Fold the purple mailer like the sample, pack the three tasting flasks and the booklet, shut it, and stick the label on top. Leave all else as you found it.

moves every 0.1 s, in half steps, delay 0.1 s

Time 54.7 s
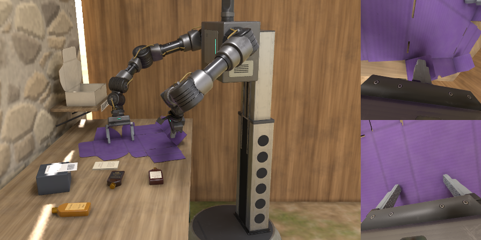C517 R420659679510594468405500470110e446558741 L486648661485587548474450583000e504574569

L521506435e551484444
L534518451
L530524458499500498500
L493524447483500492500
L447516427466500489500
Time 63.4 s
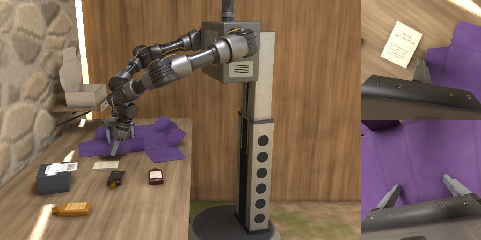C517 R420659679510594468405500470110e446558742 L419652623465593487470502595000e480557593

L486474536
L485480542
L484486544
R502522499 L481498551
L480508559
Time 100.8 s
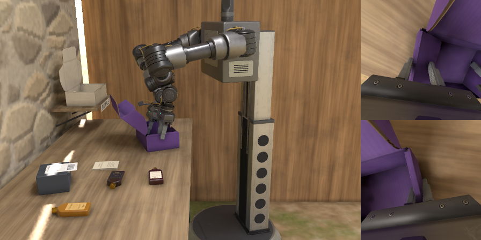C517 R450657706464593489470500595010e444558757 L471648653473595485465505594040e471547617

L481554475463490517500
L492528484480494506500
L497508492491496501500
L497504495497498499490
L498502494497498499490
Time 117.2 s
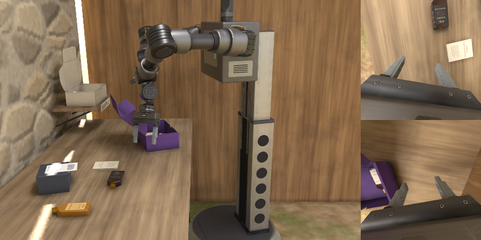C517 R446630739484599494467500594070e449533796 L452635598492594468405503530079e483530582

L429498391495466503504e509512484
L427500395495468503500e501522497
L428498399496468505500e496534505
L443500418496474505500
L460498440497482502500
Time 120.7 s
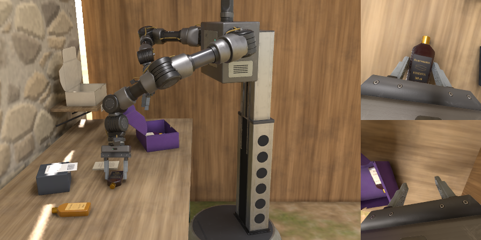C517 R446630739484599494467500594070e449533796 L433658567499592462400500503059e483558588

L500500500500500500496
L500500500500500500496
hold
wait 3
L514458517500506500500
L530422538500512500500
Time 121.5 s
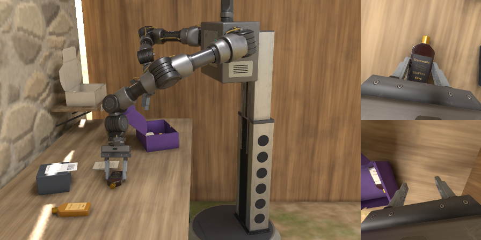C517 R446630739484599494467500594070e449533796 L434656568498592462400500504056e483555586

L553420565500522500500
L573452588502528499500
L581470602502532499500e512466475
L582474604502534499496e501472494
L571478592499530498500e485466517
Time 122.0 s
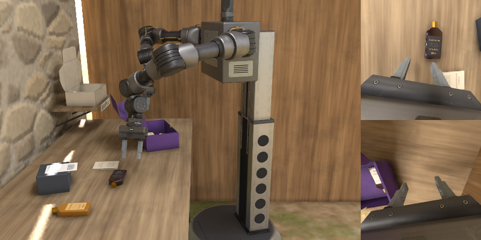C517 R446630739484599494467500594070e449533796 L450642590488593464404499529052e487542576

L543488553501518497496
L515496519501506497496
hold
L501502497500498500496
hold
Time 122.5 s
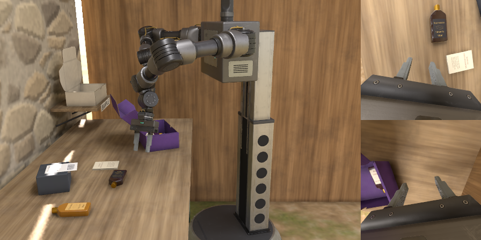C517 R446630738484599494467500594070e449533796 L455641596486593465407500536041e485540578

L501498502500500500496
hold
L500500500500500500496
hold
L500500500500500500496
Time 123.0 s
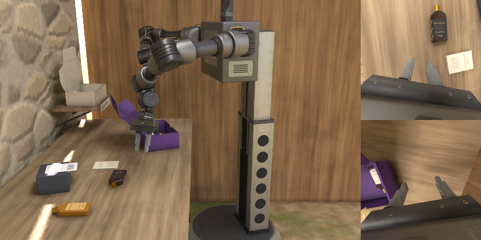C517 R446630739484599494467500594070e449533796 L455641597486593465407500536029e485540578

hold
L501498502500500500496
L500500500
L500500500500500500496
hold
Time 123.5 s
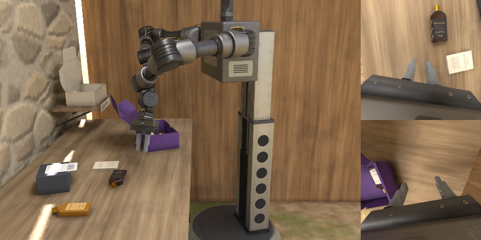C517 R446630739484599494467500594070e449533796 L455641597486593465407500536021e485540578

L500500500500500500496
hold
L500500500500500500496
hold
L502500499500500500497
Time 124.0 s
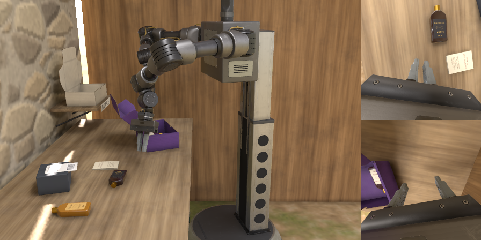C517 R446630739484599494467500594070e449533796 L455641597486593465407500536013e485540578

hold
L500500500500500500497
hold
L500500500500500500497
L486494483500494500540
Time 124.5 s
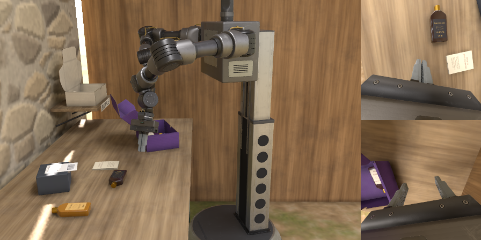C517 R446630739484599494467500594070e449533796 L455641597486593465407500536000e485540578

L453486445500480500540
L423480414500468500540
L413478402500464500540
L422478413501468502540
L440480432501476502540
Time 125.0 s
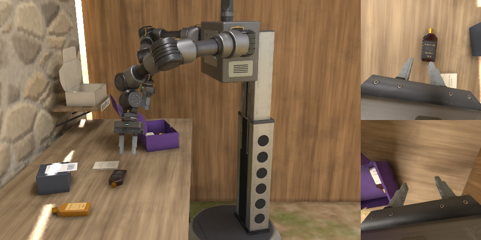C517 R446630738484599494467500594070e449533796 L438636576496593463401500510051e485539578

L461486456500484500540
L482494481
hold
hold
hold
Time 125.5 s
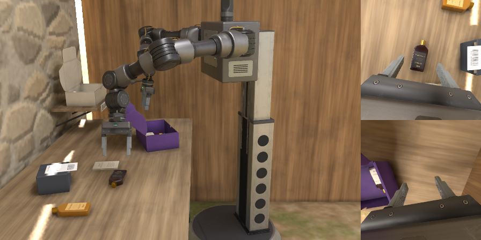C517 R446630739484599494467500594070e449533796 L434635572498593463400500505084e484539581

hold
hold
L499532488500502500500
L501564480501504502500
L502586482500504500500
L501584490
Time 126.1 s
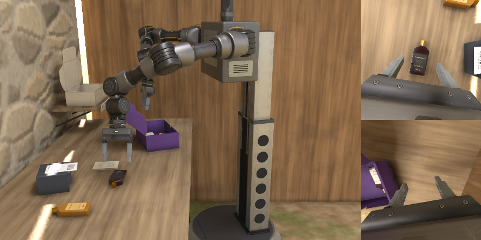C517 R446630738484599494467500594070e449533796 L434648569498593463400500507084e484546582

L501568497498502501500
L500548500
L500528500
L500516500
L500508500
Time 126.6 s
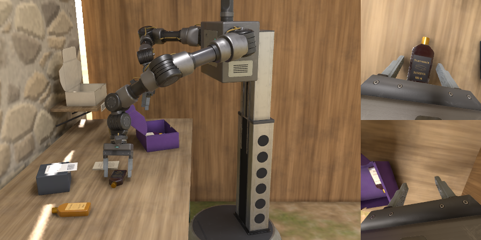C517 R446630739484599494467500594070e449533796 L434657569497593462400500508084e484555586

hold
L501500502
L501500502500500500495
hold
L500498500500500500495
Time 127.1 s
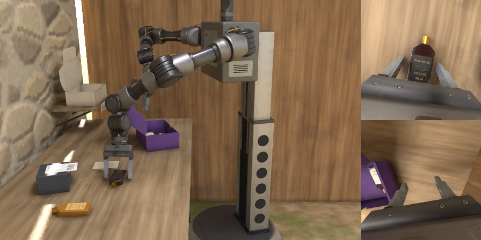C517 R446630739484599494467500594070e449533796 L434657569497593462400500508079e484556586

L500498500500500500495
hold
L500500500500500500495
hold
L500500500500500500495
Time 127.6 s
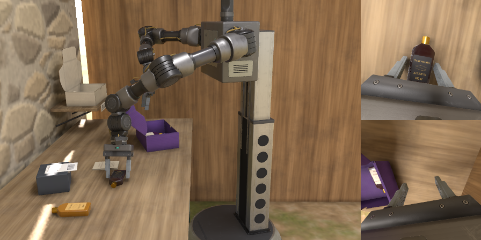C517 R446630739484599494467500594070e449533796 L434657569497593462400500508069e484556586

hold
L500500500500500500495
hold
L500500500500500500495
hold
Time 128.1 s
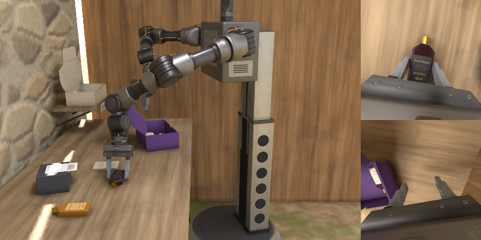C517 R446630739484599494467500594070e449533796 L434657569497593462400500508056e484556586

L502500499500500500495
hold
hold
L500500500
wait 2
L514458517500506500500
L530422538500512500500
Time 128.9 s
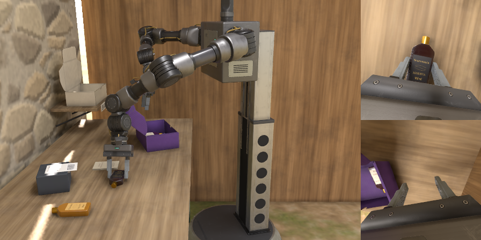C517 R445630739484599494467500594070e449533796 L436652571496593462401500511056e484554584

L551422565501520502500
L571452587502526499500
L580468601501532497500
L579472604499534498500e496472501
L578476602500532500500e483470521
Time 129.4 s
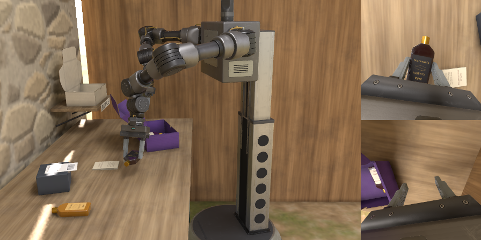C517 R446630739484599494467500594070e449533796 L453641594486592465406499535056e487542576

L581476602502532499500e471462543
L581476602501532497500e459460561
L585474605499534498500e450458591
L580474605500532500500e448466609
L583478606501532497500e451466632
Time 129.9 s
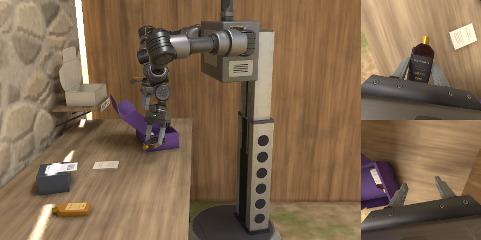C517 R446630739484599494467500594070e449533796 L471636617477593470418499558056e477533594

L576476606501534497500e455466660
L565476611499536498500e467464684
L531486619500536500500e483480658
L493494623500534500500e496490616
L461500622500534500500e502500578
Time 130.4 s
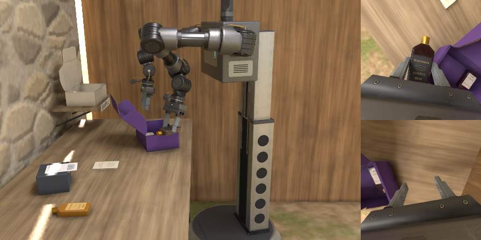C517 R446630739484599494467500594070e449533796 L482632646470593477439500580056e470527631

L443506620500534500500
L438508619502532499500
L438506616502532499500
L451504596501526502500
L465502567501518502500
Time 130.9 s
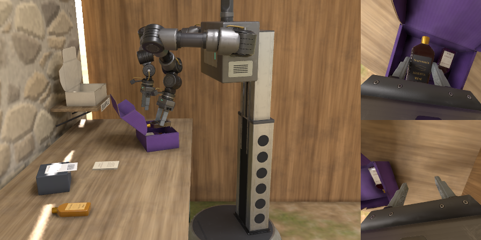C517 R446630739484599494467500594070e449533796 L467633675466593486463501593056e471529644

L480500535501510502500
hold
hold
hold
hold
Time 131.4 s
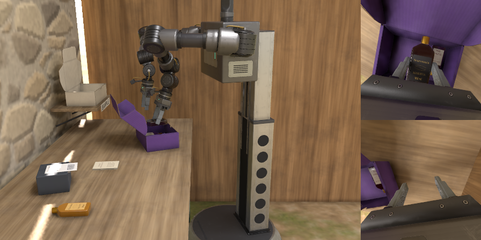C517 R446630738484599494467500594070e449533796 L465634679465593488467500594056e471529646

L500550500e494564484
L502596499500502500500e499612481
L502606496e505624475
L499578496e509590482
L502550499
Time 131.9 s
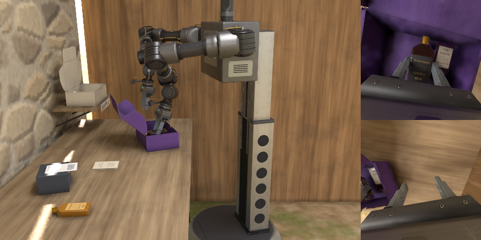C517 R445630738484599494467500594070e449533796 L465652679465593488468500595056e472550642

L503532501
L501516502
L500510500500500500510
L500504500500500500504
hold
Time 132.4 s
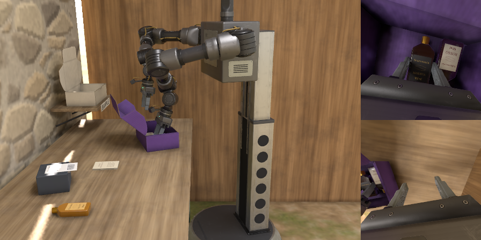C517 R446630739484599494467500594070e449533796 L465657679465593488468500595059e473555642

hold
hold
hold
R533500509499500503500 L500460500
R563498518499502506500 L500418500
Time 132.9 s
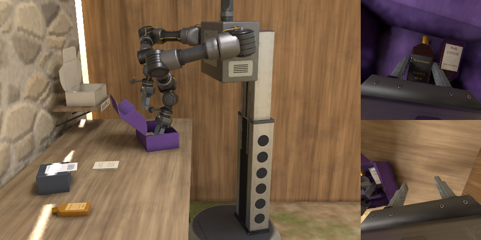C517 R447630739484598494467500594070e450533796 L465654679465593488468500595060e472553642

R568498522497502507500 L502394499e486412497
R549498515 L503400491500500500503e488394501
R526500509 L508432447501500497500e489414462
R508500502500500500500 L515468396501500494500e491452407
L519492367503498491500e498480364
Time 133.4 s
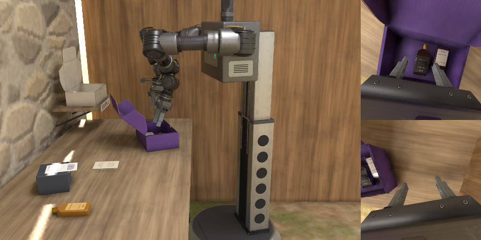C517 R458630743480598493468501595070e451535798 L467634666466594489468500595063e470533634

L521494359503500491500e508484350
L521494363502500492500e521486349
L525492368502500492504e535488344
L523492369502500492500e550488341
L522492367503500493500e574496330
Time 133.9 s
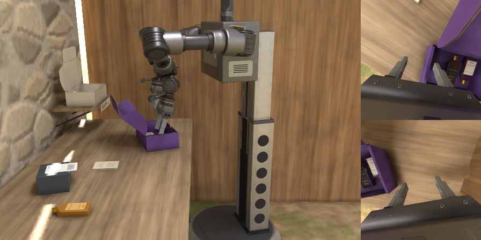C517 R458630743481598493468500595070e451535798 L473633632473596491468500595067e477530594

L521494366503500493500e594504331
L522492365503500493503e611504339
L522492365502500492500e627502355
L522492372502500492500
L518494397e609508410
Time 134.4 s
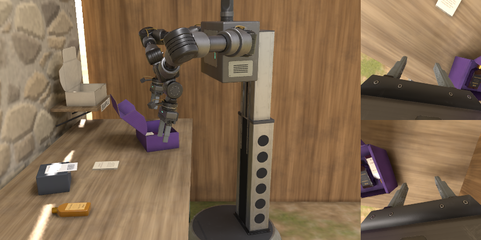C517 R458630743481598493468500595070e451535798 L479631598480598494468500595070e506530556

L511494427501500497500e584512442
L506498462e546512472
L501500487
hold
hold
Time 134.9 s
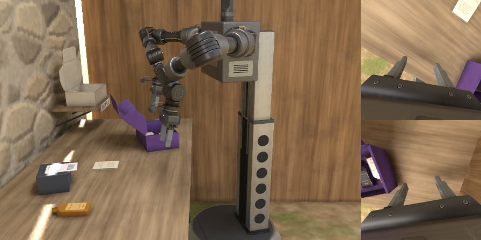C517 R458630743481598493468500595070e451535798 L480630592480598494468500595070e517532548

hold
B499500503
B496500513
B491500529
L503498498 B485499545
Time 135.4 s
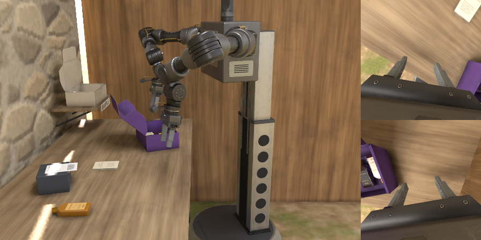C517 R457630739481598492465500593070e449535794 L485630589481598493465500594070e524532547

R504498495 L507498496 B481499557
B478499565
B476498573
L501500502500498500500 B475498577
B474498577
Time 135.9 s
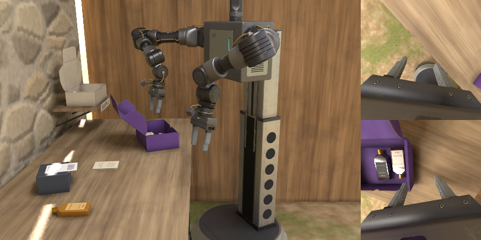C517 R462630715483598488443500582070e440535766 L524630576483598488443500582070e572532544

B475498571
B478499565
B481499557
B485499546
L496500501 B490499532
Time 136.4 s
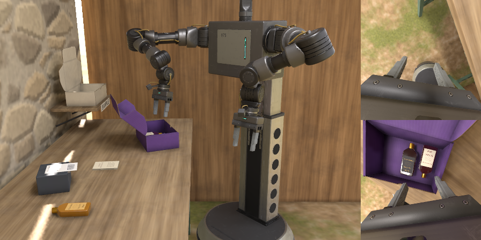C517 R472630694486598485426500567070e438535740 L565630573486598485425500567070e616532553

L496500501 B495500515
R497500502 L493500500500502500500 B501500500
B509500486
R497502502 B517499472
B525499460
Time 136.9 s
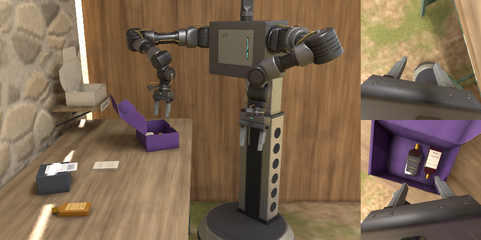C517 R469630697485598485428500570070e437535741 L556630572485598485429499570070e613532551

R496504501 L494502499 B532498449
B538498441
L496500501 B542497431
R499500503 L497498502 B546497425
B549496420
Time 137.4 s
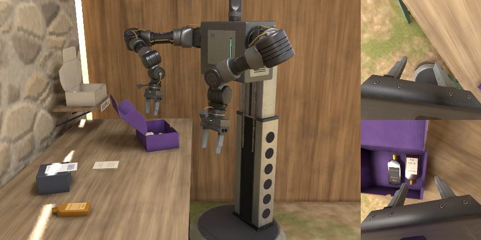C517 R454630711483598488445500583070e432535763 L513630571482598489445499583070e560532539

B550496421
R498500501500502500500 B549496421
B547496425
B543497430
B538497439
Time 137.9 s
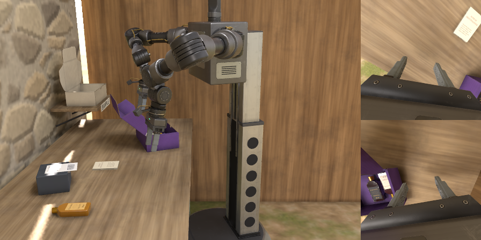C517 R439630735480598494470500596070e433535790 L457630583480598494470499595070e494532539

B532498449
L504498499500500500500 B526498459
B518499472
R503498498 B510499484
R502498496501498502500 L507500496
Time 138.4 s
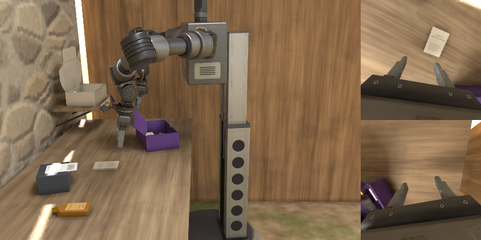C517 R434630747480598496483500599070e435535803 L432630594480598497482500598070e463532546

hold
hold
hold
hold
hold
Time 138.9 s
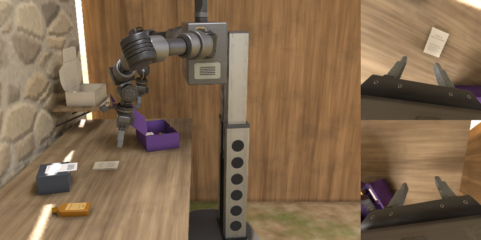C517 R434630747479598497482500598070e435535802 L433630594480598497483500599070e463532546

hold
hold
L484502451499502503503 B500500500
L466506402499504506505
L458508372500504507500
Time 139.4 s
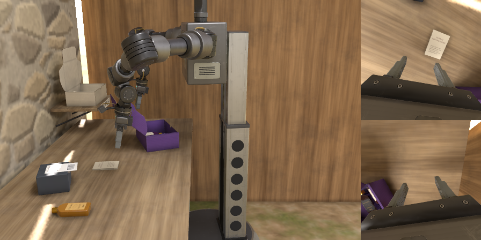C517 R434630747479598496483500598070e435535802 L429631582478597497485500599075e470533541

L461508370499506510500
L460506373499506510500e571500462
L458504376498506508504
L456504378498506508500
L458506376498506508500
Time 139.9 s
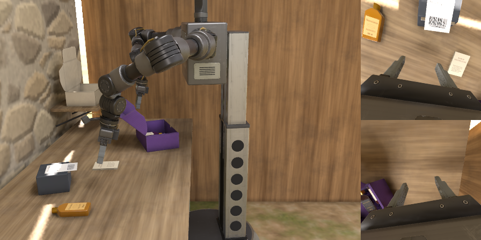C517 R434630747479598496483500598070e435535802 L419632553471596498489499599079e487534532

L460508375498504508500
L459506374498504508504
L457506375498506508500
L457506382498506508500
L465504405497504507500
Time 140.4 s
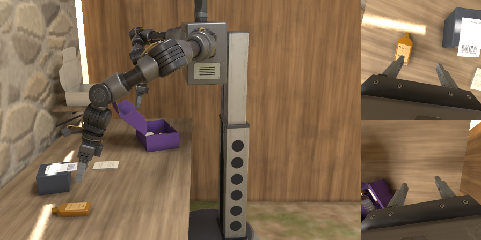C517 R434630747479598497483500598070e435535802 L409634521465594499494499600083e487538532

L476502432499502506500e476504514
L488502465e482498509
Le492502503
hold
hold
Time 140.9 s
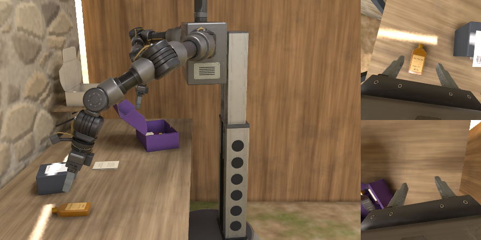C517 R434630747479598497483500598070e435535802 L406635512463593499495499600083e483539534

L500498500498500501500
hold
hold
L501534497
L501568494
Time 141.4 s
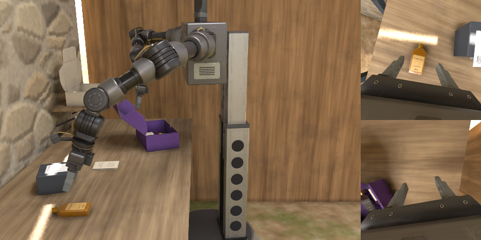C517 R434630747479598497483500598070e435535802 L406639512462593498495500600083e483540534

L502588496
L501584497
L502568499
L502546499
L501526502500500500500
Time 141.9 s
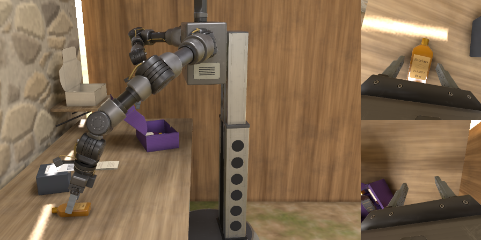C517 R434630747479598497483500598070e435535802 L407655511462593498495500600083e477552539

L501516502
L500508500
hold
hold
L500500500500500500495
hold
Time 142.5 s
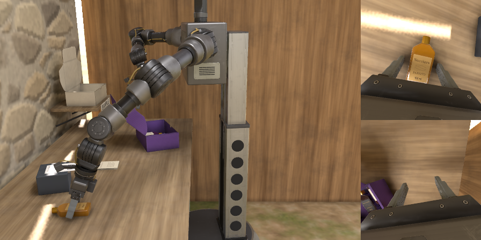C517 R434630747479598497483500598070e435535802 L407658511463593498495500600083e476554540

hold
hold
L500498500500500500495
hold
L500500500500500500495
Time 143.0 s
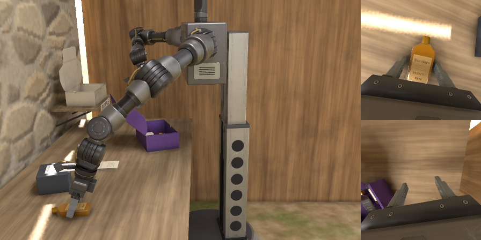C517 R434630747479598497483500598070e435535802 L406657511463593498495500600073e476554540

hold
L500500500500500500495
hold
L500498500500500500495
hold
